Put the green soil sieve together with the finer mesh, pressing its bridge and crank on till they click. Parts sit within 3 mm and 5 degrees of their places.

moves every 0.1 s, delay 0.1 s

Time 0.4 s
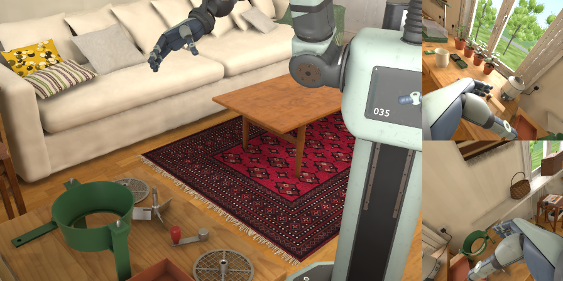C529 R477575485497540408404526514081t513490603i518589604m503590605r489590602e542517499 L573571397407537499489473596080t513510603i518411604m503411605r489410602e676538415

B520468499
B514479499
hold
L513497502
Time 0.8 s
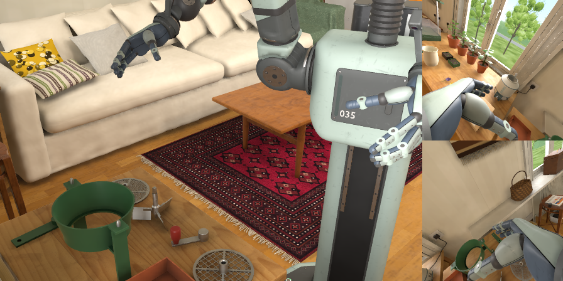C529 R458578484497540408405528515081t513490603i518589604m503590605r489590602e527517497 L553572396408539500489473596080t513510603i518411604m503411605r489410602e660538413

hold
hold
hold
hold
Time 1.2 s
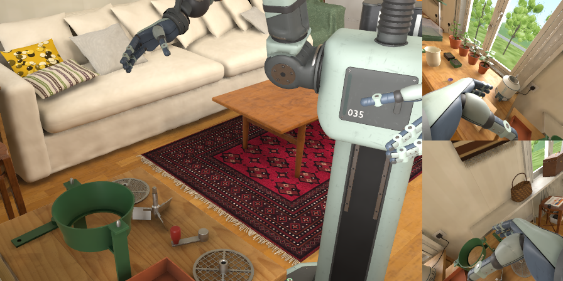C529 R463576484497540408405526515081t513490603i518589604m503590605r489590602e528517497 L559571396407537500489473596080t513510603i518411604m503411605r489410602e661538413

hold
hold
hold
hold
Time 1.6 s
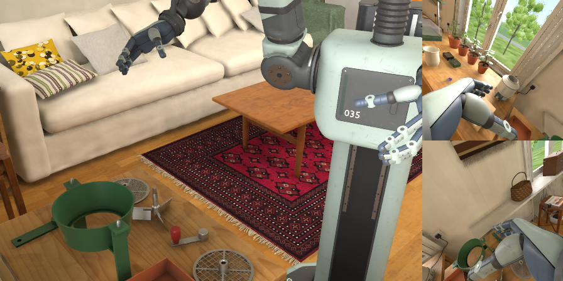C529 R462576484497540408405526515081t513490603i518589604m503590605r489590602e527517497 L557571396407538500489473596080t513510603i518411604m503411605r489410602e661538413

hold
Rr500496501
Ri501500500m501500500r500476499
Ri502500500r501449481
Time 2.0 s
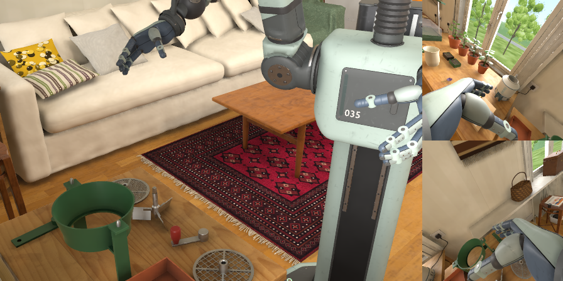C529 R462577484497540408405527515081t513490603i518589604m503590605r489587603e527517497 L557572396407538500489473596080t513510603i518411604m503411605r489410602e661538413

Rm502500500r502450459
Rr503472459
Rr502493472
hold
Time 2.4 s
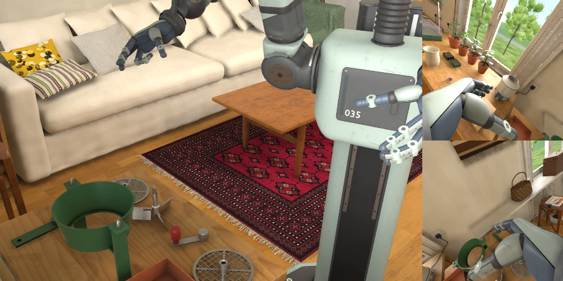C529 R462576484497540408405526515081t513490603i520589604m505590605r491534563e528517497 L557571396407538500489473596080t513510603i518411604m503411605r489410602e661538413

Rr500500495
R500501501501499501500t500501500m500499500r500500498
R499505502503497503500e496500506
R497510502505494505500t500502501i500498501m500498500e494499513
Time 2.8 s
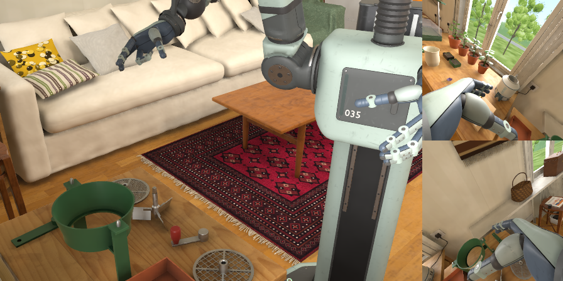C529 R462577484497540408404526514081t513490603i520589604m505589605r492534556e527517497 L557571396407537500489473596080t513510603i518411604m503411605r489410602e661538413

R495514503507492507500e490500518
R494517503508490509500t500502501i500497501m500497500e487502518
R493520503510488510500e482505514
R493520502511488511500t500503501i500498500m500498500e479506509
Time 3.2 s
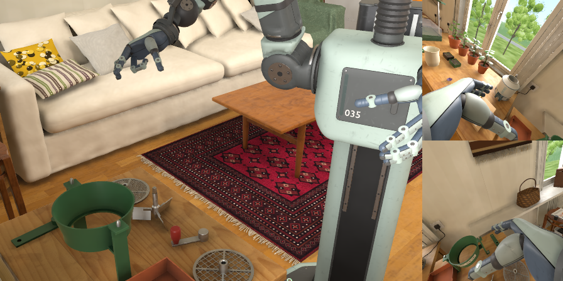C529 R459584485504551414401513503081t513492604i520586605m505587605r492534556e523517504 L557572396407538500489473596080t513510603i518411604m503411605r489410602e661538413

R494520502510488511500t500505501e478507506
R495520502510489511500t500516503i500494502m500493501r500500498
R495520502510489510500t500501500i500498500m500498500r500500499
R494520503510488510500t500501499i500497500
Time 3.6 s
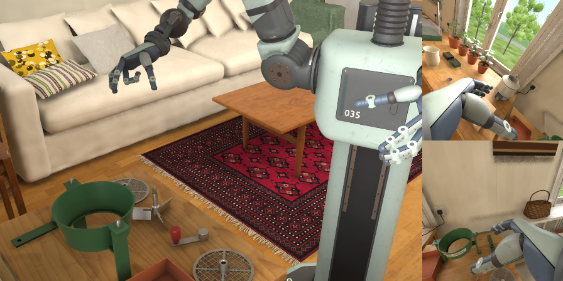C529 R456594486509565425401498486069t513501606i520583606m505582606r492534555e514520508 L557572396407538500489473596080t513510603i518411604m503411605r489410602e661538413

R494520503510488511500t500510501i500494501m500495500r500500499
R495520502510489511500t500496499i501507498m500499500r500500501
R495520502510489510500t500497499i501506498m500497500
R495520501510488510500t500495498i500503498m500497500
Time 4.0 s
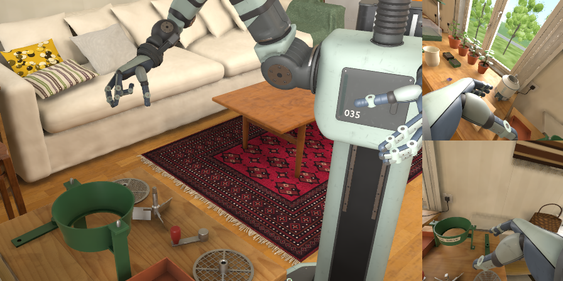C529 R454602487510576436405487470061t513504606i519577608m505580606r492534554e506525510 L557571396407538500489473596080t513510603i518411604m503411605r489410602e661538413

R495520502511488511500t500500499i500496499
R496520502511489511500t500503500i500496499m500496500
R496520502510489511500t500505500i500501499
R496520502510488510500t501519500i500500501m500491499r500500498
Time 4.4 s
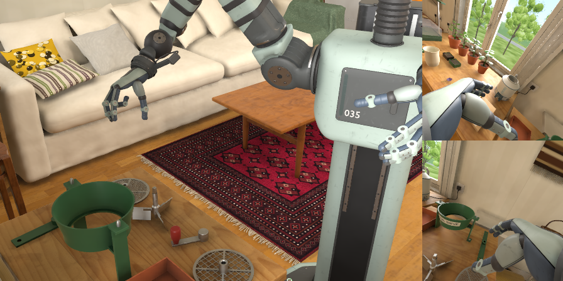C529 R451612488508587451415480451064t513500605i520576607m505577606r492534556e499529509 L557571396407538500489473596080t513510603i518411604m503411605r489410602e661538413

R496520502510488510500t500500499i500502499m500498500r500499500
R496520501510489511500t500499500i500497499m500498500r500500501
R497520501510489511500t499496499i500496498r500500501
R497521501510488511500i500496499m500499500
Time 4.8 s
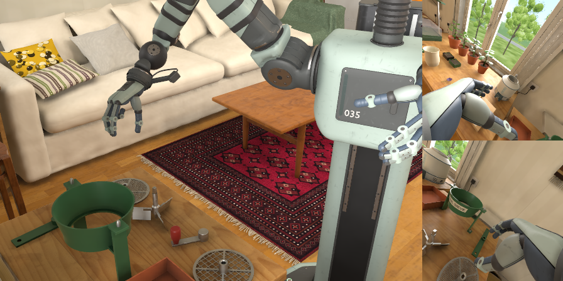C529 R448621490501594465429476434055t513507605i520576606m505572605r492533555e494534508 L557571396407538500489473596080t513510603i518411604m503411605r489410602e661538413

R497521502510488510500t501517499i500497501m500491499r500500498
R497521502510489510500t500501500i501500500m500499500r500500499
R497521501510489511500t500501500i500497500m500499500r500500501
R498520501511489511500t499497500i500499499m500500501r500500501
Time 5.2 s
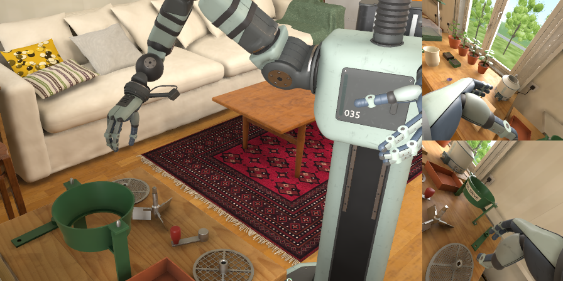C529 R446633491489598481448479417045t513513604i520573606m505568605r492534555e489539506 L557571396407538500489473596080t513510603i518411604m503411605r489410602e661538413

R499520501510489510500i500497500m500498500
R499519501509489509500t500502500i500496500m500497500
R500517501508491509500i500495500
R500515501507493507500t501513499i500495500m500494499r500500499
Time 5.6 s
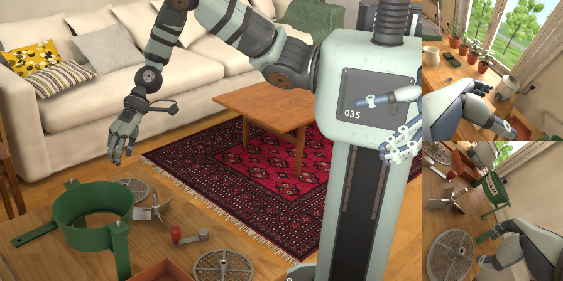C529 R444642491477597493466485407043t512512604i520569606m505567605r492534556e485544503 L557571396407538500489473596080t513510603i518411604m503411605r489410602e661538413

R501513500505494505500t500500501i500499500m500499500r499500500
R501510500503496504500t500499500i500499500r500500501
R502507501r500500501
R502505501t500498500
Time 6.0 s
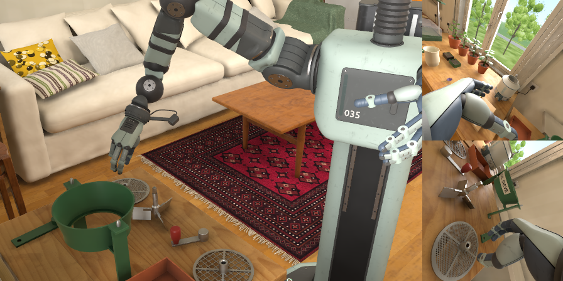C529 R444647491470595497474489404038t513515605i520566606m505565605r491534556e483548502 L557571396407538500489473596080t513510603i518411604m503411605r489410602e661538413

hold
R501500500
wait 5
R502498501
hold
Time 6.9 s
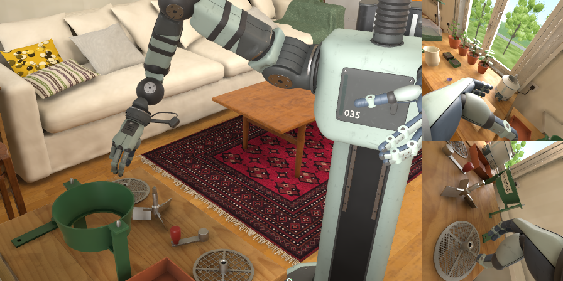C529 R444648491471596497473489404039t512513605i520566606m505565605r492534556e482549502 L557571396407538500489473596080t513510603i518411604m503411605r489410602e661538413

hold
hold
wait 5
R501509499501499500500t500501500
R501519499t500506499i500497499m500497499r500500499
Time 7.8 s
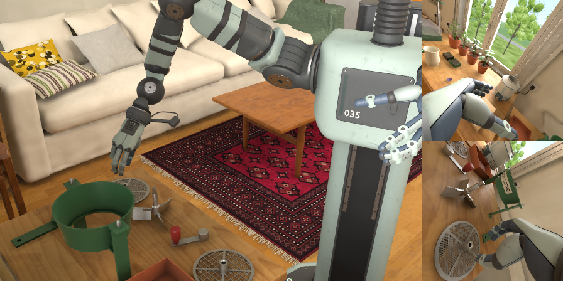C529 R444649491470596497474489404039t512513605i520566606m505565605r492534556e482549502 L557571396407538500489473596080t513510603i518411604m503411605r489410602e661538413

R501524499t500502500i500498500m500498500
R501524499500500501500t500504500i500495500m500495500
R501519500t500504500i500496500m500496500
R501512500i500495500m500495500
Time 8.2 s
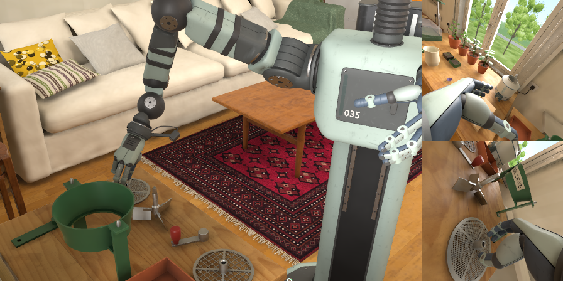C529 R444659491470595498474490404032t513517605i520562605m505562605r492534555e478556504 L557572396407538500489473596080t513510603i518411604m503411605r489410602e661538413

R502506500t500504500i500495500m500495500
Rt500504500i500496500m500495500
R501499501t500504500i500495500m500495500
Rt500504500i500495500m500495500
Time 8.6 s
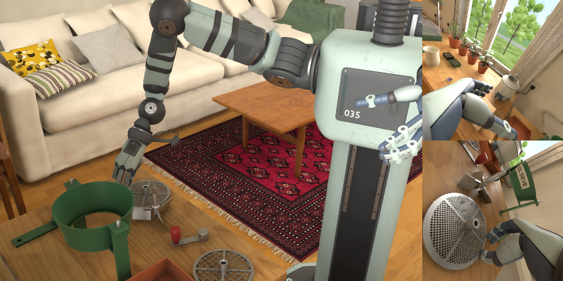C529 R444662491470595498475490404021t513522604i520556605m505555605r492534555e476559505 L557571396407538500489473596080t513510603i518411604m503411605r489410602e661538413

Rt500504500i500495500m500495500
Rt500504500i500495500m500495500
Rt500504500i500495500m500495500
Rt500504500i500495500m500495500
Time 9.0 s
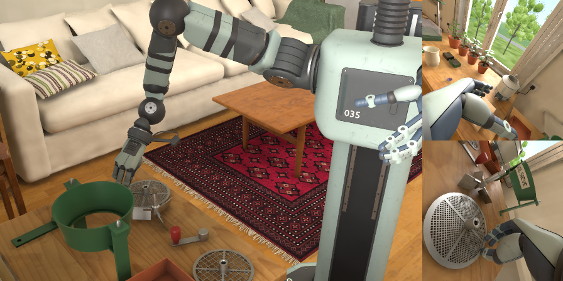C529 R444662491470595498475490404011t513527604i520550605m505549605r492534555e476559505 L557571396407538500489473596080t513510603i518411604m503411605r489410602e661538413

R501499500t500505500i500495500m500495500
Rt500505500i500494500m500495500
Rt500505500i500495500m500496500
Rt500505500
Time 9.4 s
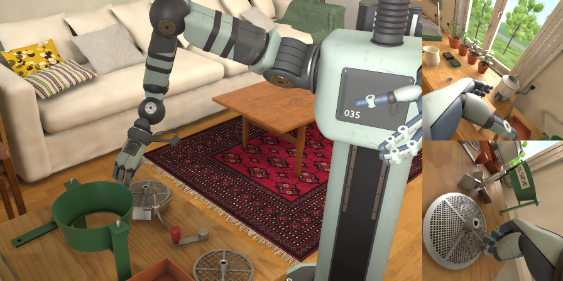C529 R444662491470595498474490404001t513531605i520545606m505544605r492534555e476559505 L557571396407538500489473596080t513510603i518411604m503411605r489410602e661538413

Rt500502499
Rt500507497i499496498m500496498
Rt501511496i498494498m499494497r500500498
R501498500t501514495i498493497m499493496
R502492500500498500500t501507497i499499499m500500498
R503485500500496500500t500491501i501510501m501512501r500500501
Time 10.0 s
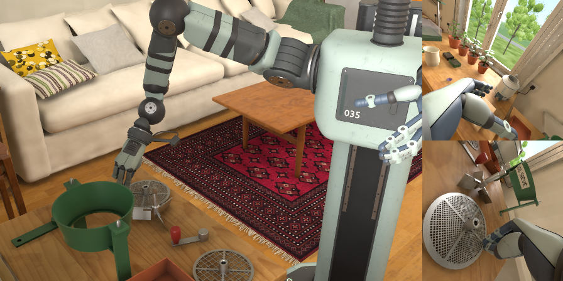C529 R444662491470595498475490404000t513536604i520542605m505541605r492534554e476558505 L557571396407538500489473596080t513510603i518411604m503411605r489410602e661538413

R509481499500494500500t500480501i502521501m501519501r500500502
R515482499500493500500t500479501i501518500m500519501
R519487498499493500500i499513499
R521493497499494500500m500506500
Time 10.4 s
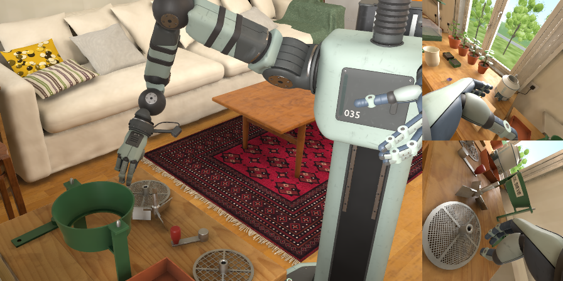C529 R446656490470595496481490402017t513525605i521555606m506554605r492534555e479554503 L557571396407538500489473596080t513510603i518411604m503411605r489410602e661538413

R520497497500495500500e503493506
R518498497500496500500e503493507
R514499498500497500500e502497503
R509499500500498500500
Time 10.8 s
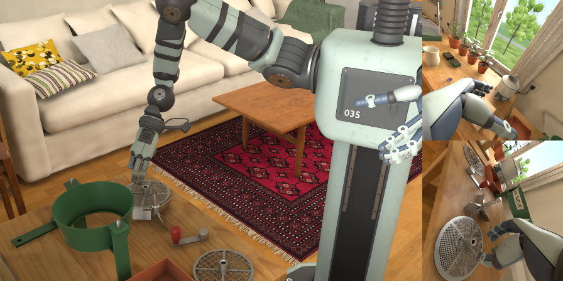C529 R455653488471595493490489401035t513515604i520563605m506563605r492534555e480551505 L557571396407538500489473596080t513510603i518411604m503411605r489410602e661538413

R504499500
R502499500
hold
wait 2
R501506501t500501500i500499500m500499500
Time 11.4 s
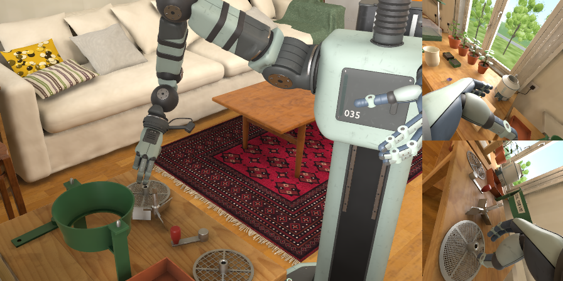C529 R457653488471595492492490401036t513515604i520563605m506563605r492534555e481550505 L557571396407538500489473596080t513510603i518411604m503411605r489410602e661538413

R501513501t500502500m500498500
R500515501t500503500
R500514501t500508499i500497500m500496499r500500499
R501511500t500502500m500497500r500500501
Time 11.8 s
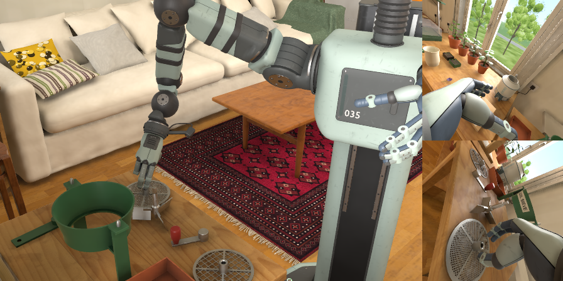C529 R457658488471595492492490401033t513517604i520562605m505562605r492534555e478554507 L557571396407538500489473596080t513510603i518411604m503411605r489410602e661538413

R502508500t500504500i500496500m500495500
R502504501i500496500m500496500r500500501
Rt500503500i500496500m500495500
R501499500t500503500i500496500m500495500
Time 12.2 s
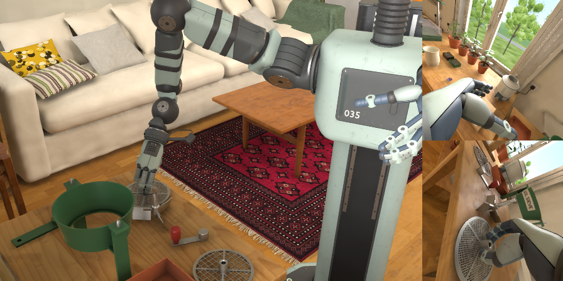C529 R457662489471595492492490401023t513521604i520558605m505557605r492534556e477558508 L557571396407538500489473596080t513510603i518411604m503411605r489410602e661538413

Rt500503500i500496500m500495500
Rt500503500i500496500m500495500
Rt499503500i500495500m500495500
Rt499504500i500495500m500499500
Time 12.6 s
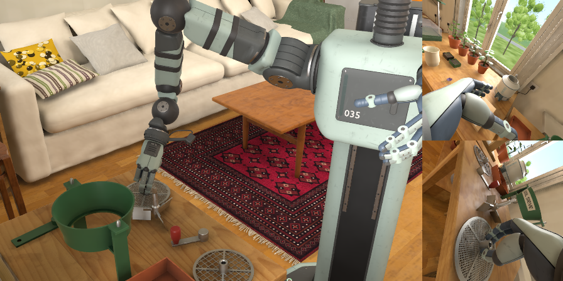C529 R457662488471595492492490401016t513524604i520554605m505552605r492534556e477558508 L557571396407538500489473596080t513510603i518411604m503411605r489410602e661538413

Rt500499500i500495500
Rt500501500i500499500m500497499
Rt501507498i499498499m499494498r500500499
Rt501514496i499496498m499493497r500500497
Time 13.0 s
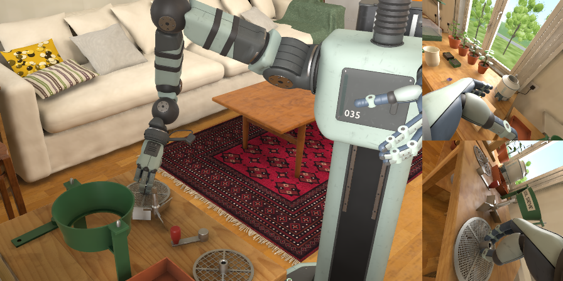C529 R457662488471595492492490401013t513524605i520550606m506550606r492534556e477558508 L557571396407538500489473596080t513510603i518411604m503411605r489410602e661538413

Rt501516495i499494498m499492497
Ri499494498
Rr500500498
R501497500m500492496r500500498
R501489500r500500498
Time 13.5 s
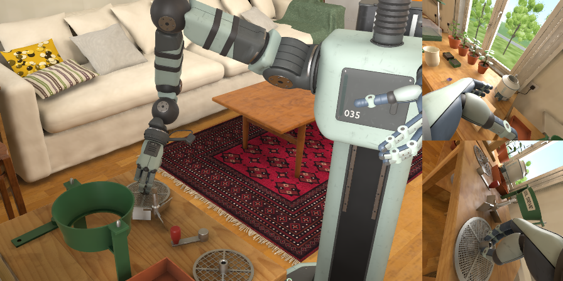C529 R457662488471595492492490401011t513526604i520550605m505549606r492534553e477558508 L557571396407538500489473596080t513510603i518411604m503411605r489410602e661538413

R501478499
R501465497r500500498
R500455494
R498451489
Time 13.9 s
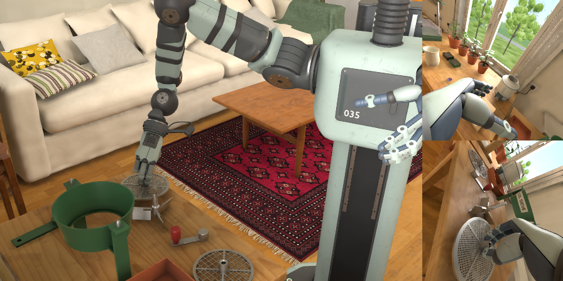C529 R457653488471595492492490401011t513526604i520550605m505549606r492534551e481550505 L557571396407538500489473596080t513510603i518411604m503411605r489410602e661538413

R497452484r500501498
R495455477
R493459471
R492464465
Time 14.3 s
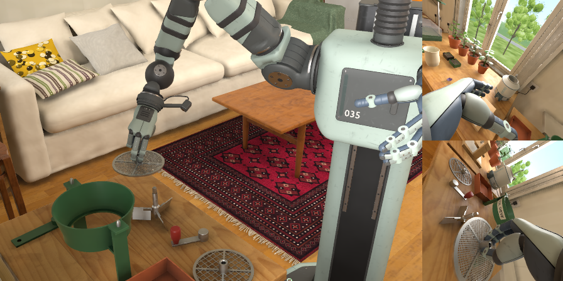C529 R456633480471595492492490401011t513526604i520550605m505549605r492535548e494536495 L557571396407538500489473596080t513510603i518411604m503411605r489410602e661538413

R491468461t500514496r500501499
R491473458
R490478456
R489483454
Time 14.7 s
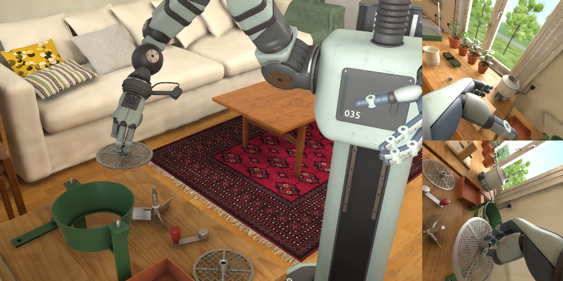C529 R452619464471595493492490401011t513526604i520550605m505549605r492536547e506530485 L557572396407538500489473596080t513510603i518411604m503411605r489410602e661538413

R489487453
R489492454e505510477
R490496457
R492501462
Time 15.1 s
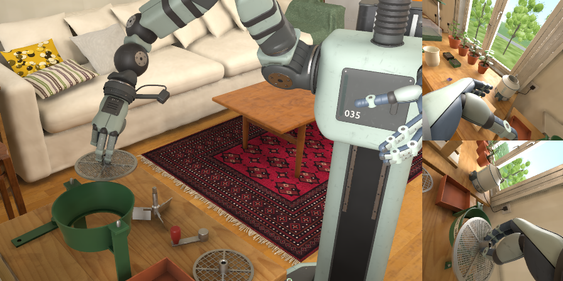C529 R446614443471596493492490401011t513526604i520550605m505549605r492536547e510532476 L557571396407538500489473596080t513510603i518411604m503411605r489410602e661538413

R493504470499500501500
R496508480
R498510488
R499509495
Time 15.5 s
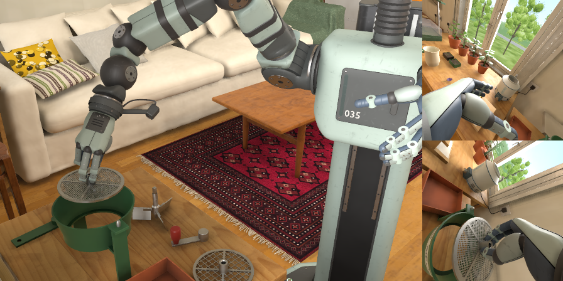C529 R443617429471595492492490401011t513526604i520550605m505549605r492536547e509537470 L557572396407538500489473596080t513510603i518411604m503411605r489410602e661538413

R500506499
R501502501
hold
hold
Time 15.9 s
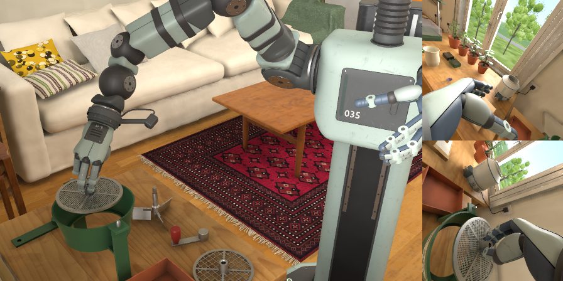C529 R443620427471595492492490401011t513526604i520550605m505549605r492536547e508539469 L557571396407538500489473596080t513510603i518411604m503411605r489410602e661538413

Rt499514495m500493497r500501500
hold
hold
R502509500502500499500
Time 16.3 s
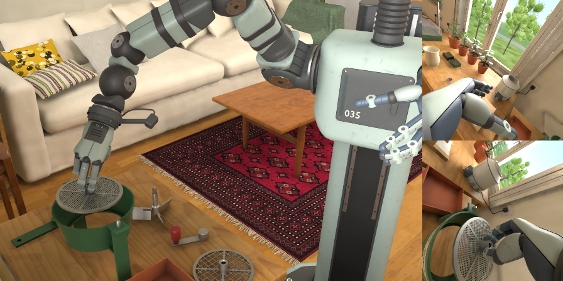C529 R443620428471595492492489401011t512526604i520550605m505549606r492536547e508539469 L557571396407538500489473596080t513510603i518411604m503411605r489410602e661538413

R503519500503500497500
R503524500503500497500
R502525500
R501524500
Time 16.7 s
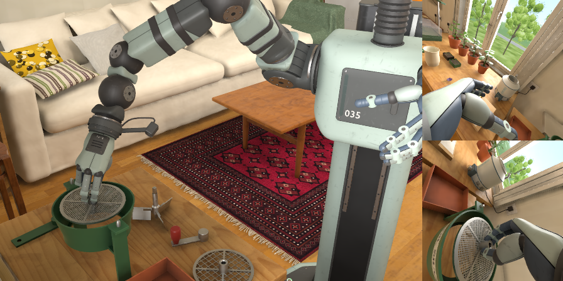C529 R443627427474596496492493401011t512526604i520550605m505550606r492537547e506542467 L557572396407538500489473596080t513510603i518411604m503411605r489410602e661538413

R501522501
R501517501500500500500
R501513501
R501509501
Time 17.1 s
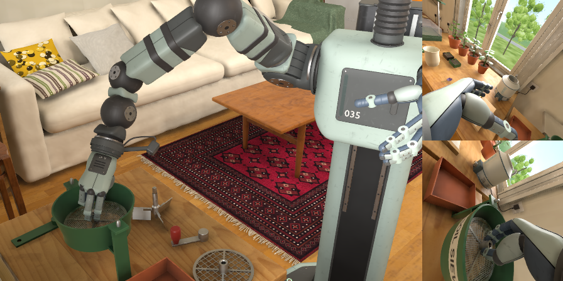C529 R443636427474597496492494401011t512526604i520550605m505550606r492537547e502548465 L557572396407538500489473596080t513510603i518411604m503411605r489410602e661538413

R501506501
hold
hold
hold
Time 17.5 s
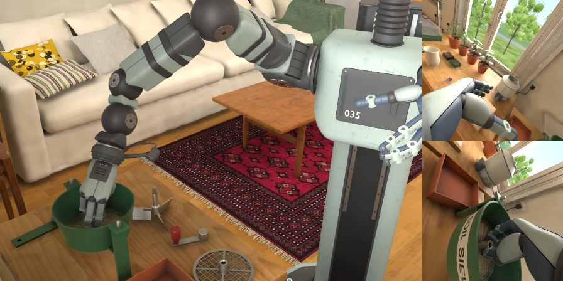C529 R443640427474597496492494401011t512526604i520550605m505549606r492537547e501550464 L557571396407538500489473596080t513510603i518411604m503411605r489410602e661538413

Rt500507498i499497499m500496499
Rt500501500i500499500m500499500
Rt500499500i500501500m500501500
Ri500501500
Rt500500499i500501500m500501500
Rt500499500i500502500m500501500
R501497500t500495500i500505500m500506500
R501488501t500492500i500509500m500510499r500499504
R502477502499500499500i500509500m500510499
